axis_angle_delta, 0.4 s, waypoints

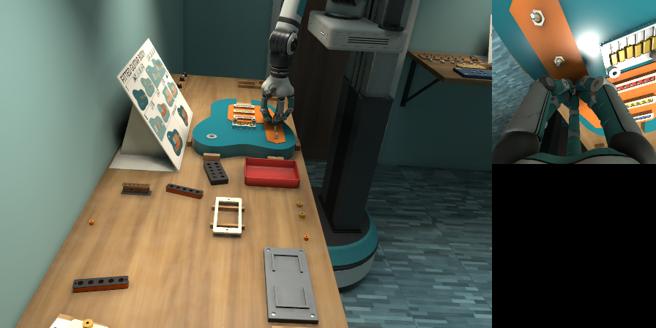R 352 372 63, 0 0 -100, 16 -99 0, 17, tips 0 -17 146, 16 -5 146, 10 13 146, -9 13 146, -15 -5 146. Base. Camera 600 1634 600, -11 -87 -49, -99 9 7

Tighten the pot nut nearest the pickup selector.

position: 0.0 -0.1 0.0; rotation: 0.00 0.00 1.00 48.9; gripper: 2.0; thumb: 0.0 -0.1 0.0; index: 0.2 -0.1 0.0; middle: 0.1 0.1 0.0; ring: -0.1 0.1 0.0; little: -0.2 -0.1 0.0
base: 0.0 0.0 0.0
